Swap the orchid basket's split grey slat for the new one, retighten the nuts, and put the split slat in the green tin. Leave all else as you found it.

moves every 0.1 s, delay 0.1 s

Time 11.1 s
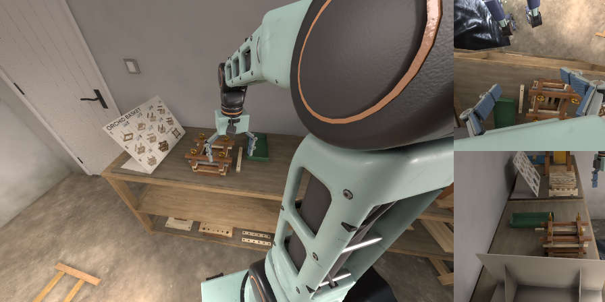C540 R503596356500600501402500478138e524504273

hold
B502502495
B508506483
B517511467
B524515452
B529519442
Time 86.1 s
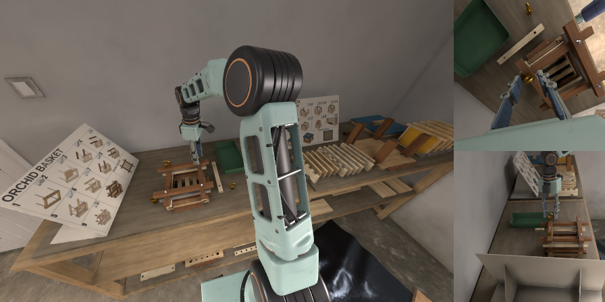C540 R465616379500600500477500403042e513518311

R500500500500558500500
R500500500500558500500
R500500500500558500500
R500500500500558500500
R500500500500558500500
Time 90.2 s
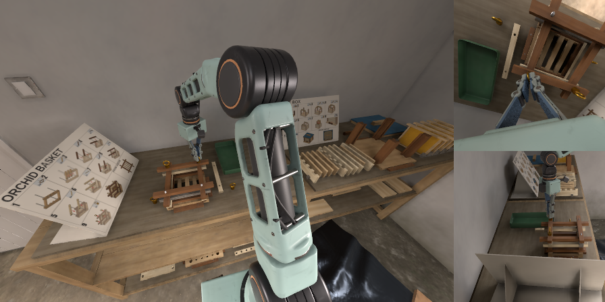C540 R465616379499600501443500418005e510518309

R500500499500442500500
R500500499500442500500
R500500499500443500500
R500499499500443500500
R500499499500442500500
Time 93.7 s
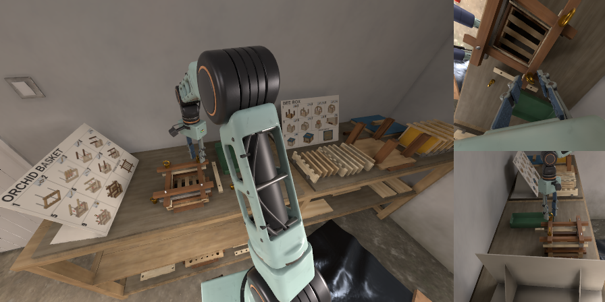C540 R465616379499600500420499561042e503518305

R500500500500558499500
R500500500500557499500e493501497
R500500501501558500500
R500500501501558500500
R499500500500558500500
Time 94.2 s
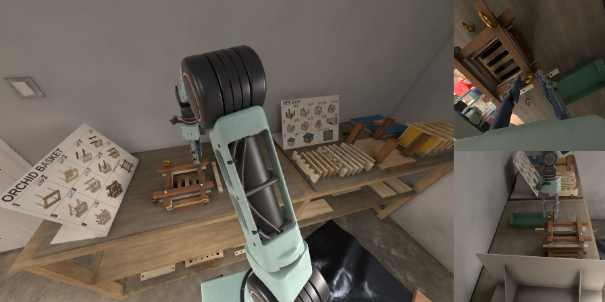C540 R465616379499600501519499598042e499518303

R500500500500554500460
R501500500500533500460
R500500500500511500460
R500500500
hold
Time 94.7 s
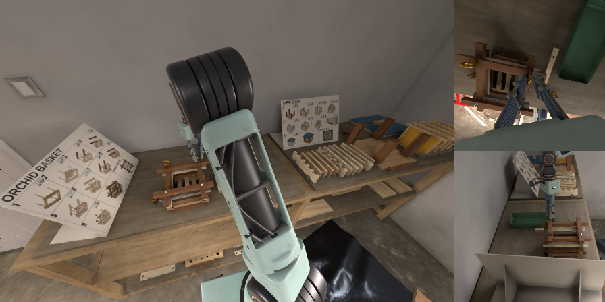C540 R465616379499600500573500568014e495519301

hold
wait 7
R499499500
hold
hold
R499499499500476500500
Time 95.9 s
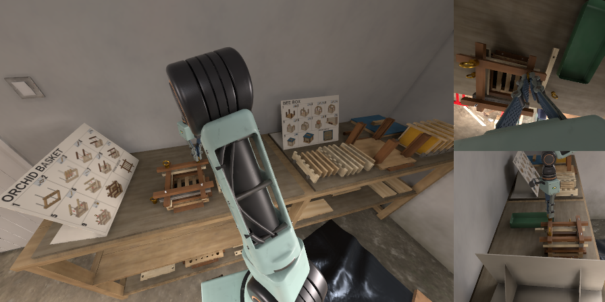C540 R465616379500600500573500568005e495519301

R499499499500451500500
R500499499500442500500
R500499499499442500500
R499499499499442500500
R499500500499442501500
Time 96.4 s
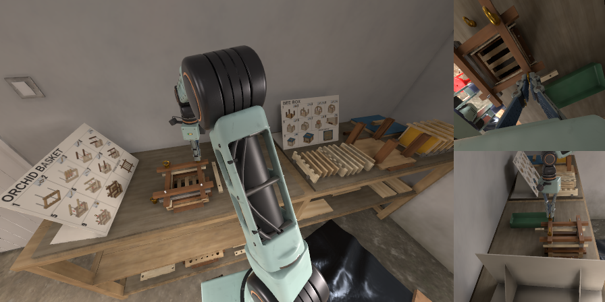C540 R465616379500600501490499599005e499518303

R499500499499443501500
R499499499500442501500
R499499499500442500500
R499499499499442500500
R499500499499442500500
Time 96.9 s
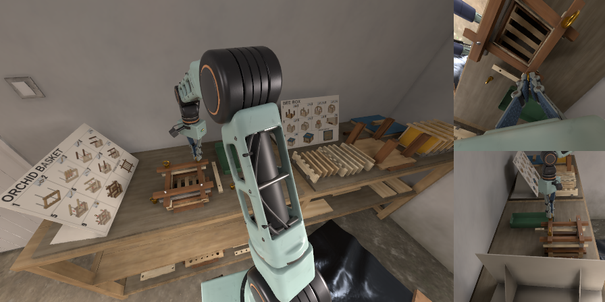C540 R465615379500600501406499535005e504518306

R499500498500442501500
R500500498500443500500
R499499499499442500500
R499500499499442500500
R500499499500442500500
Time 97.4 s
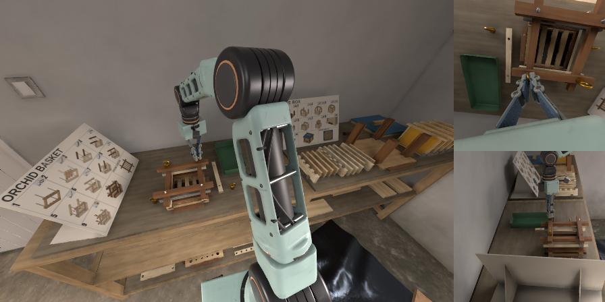C540 R465615379500600501427500432005e509518308

R500499499500443500500
R500499500500442500500
R500499500500442500500
R500499500500443500500
R500499500500442500500
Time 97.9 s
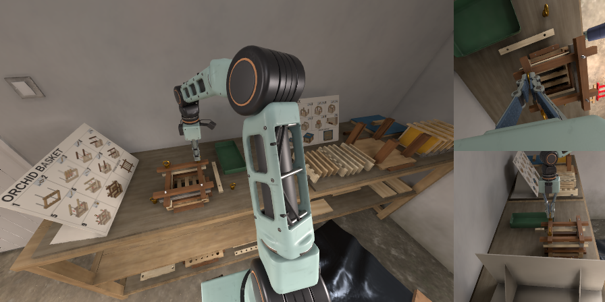C540 R465616379500600501528501404005e514519312

R500499500500442500500
R500499500500443500500
R500499500500442501500
R500499500500442501500
R499499500500447500536
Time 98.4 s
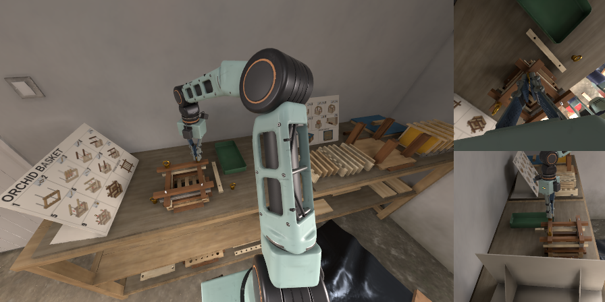C540 R465616379500600500598500482005e520521315

R499499500500467500500
R499499500500489501500
hold
hold
hold
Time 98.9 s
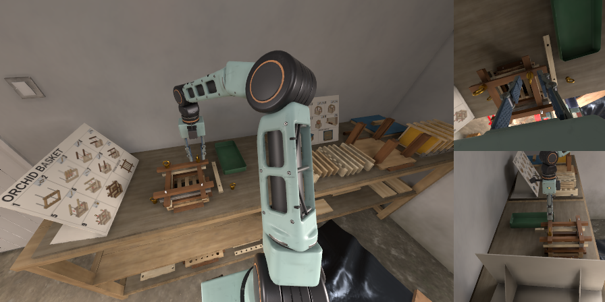C540 R465615379499600501597501523042e523522317

R501500499500504500500
R501500500500524500500
R500500500500546500500
R499500500500557500500
R500500500499558500500
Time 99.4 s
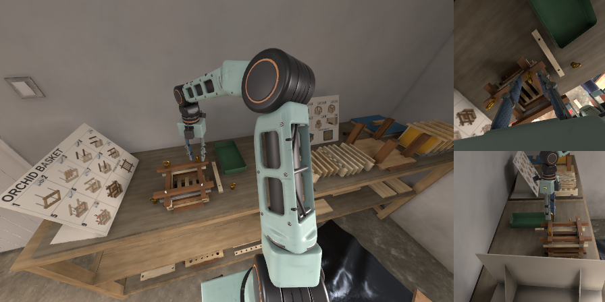C540 R465615379499600501597501476042e521521316

R500500500499558500500
R500500501500558499500
R500500500500557499500
R500500500500557500500
R500500500500558500500
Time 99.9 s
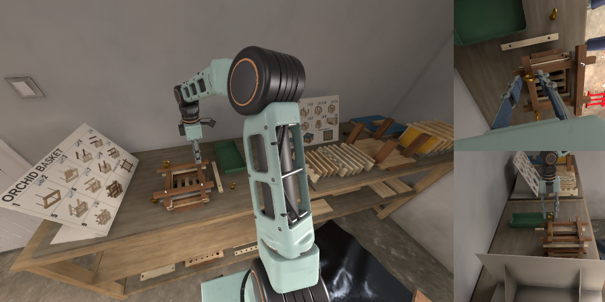C540 R465615379499600500521500402042e515519312

R500500500500558500500
R500500500500557500500
R500500500500557500500
R500500500500558500500
R500500500500558500500
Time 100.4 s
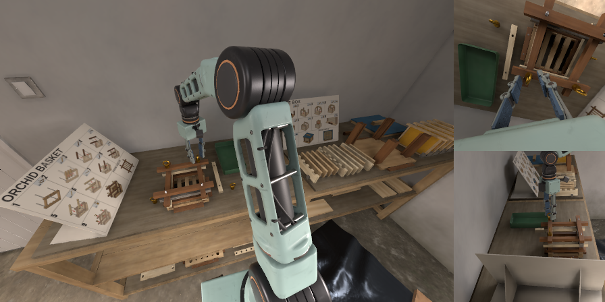C540 R465615379499600501422500437042e509518309

R500500500500558500500
R500500500500558500500
R500499501500559500500
R500499500500558500500
R500500500500557500500
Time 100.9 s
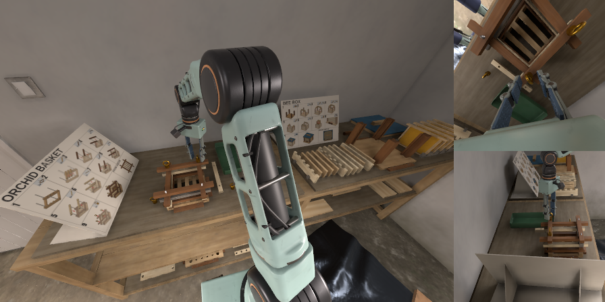C540 R465615379499600501409499542042e504518306

R500500500500557500500
R500500500500557500500
R500500500500559500500
R500500500500558500500
R501500501500557500500e493501497
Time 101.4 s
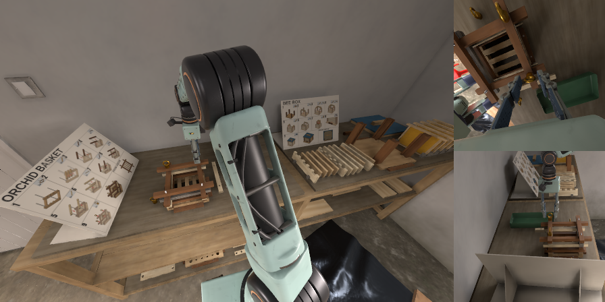C540 R465615379499600501497499600042e499518303

R501500500500558500500
R500500500500554500460
R499500500500533500460
R500500500500511500460
R501500500500502500464
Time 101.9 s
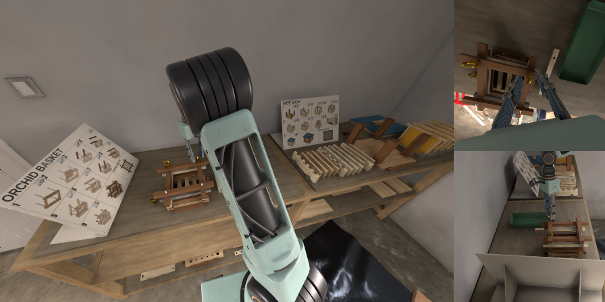C540 R464615379499600500573500568031e495519301

hold
hold
hold
hold
hold
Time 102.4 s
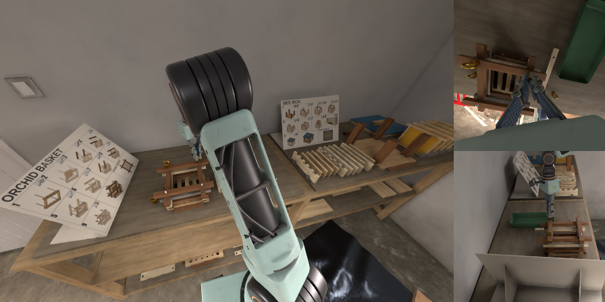C540 R465615379499600500573500568005e495519301

hold
R499500500500475500500
R499500500500450500500
R500500500500443500500
R500500500500443500500
R500500500500442500500
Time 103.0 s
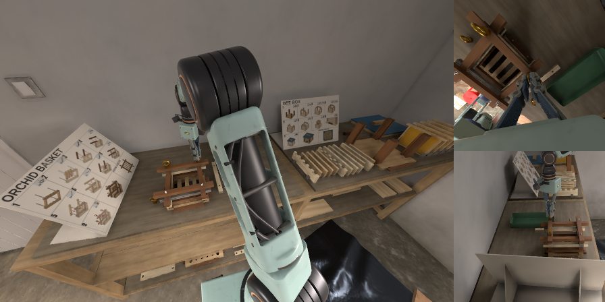C540 R465615379499600501512500599005e498518303

R499500500500443500500
R499500500500442500500
R499500500500441500500
R499500500500442500500
R499500500500442500500
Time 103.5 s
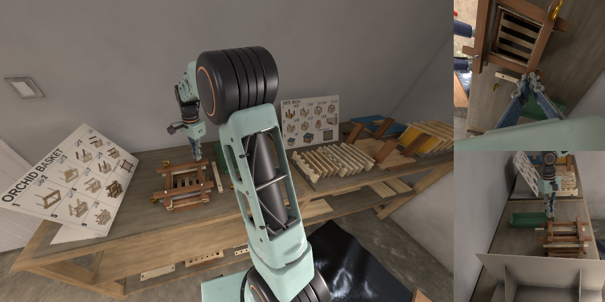C540 R465615379499600500416499555005e503518305

R499500500500442500500
R499500500500442500500
R499500500500443500500
R499500500500442500500
R499500500500442501500
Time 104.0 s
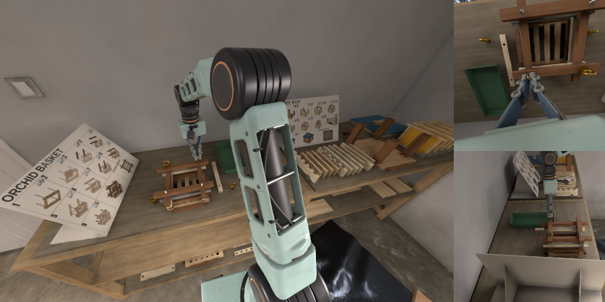C540 R465615379500600500413500450005e508518308

R499500499500443501500
R499500499500442500500
R499500499500442500500
R499500499500441501500
R499500499500442501500
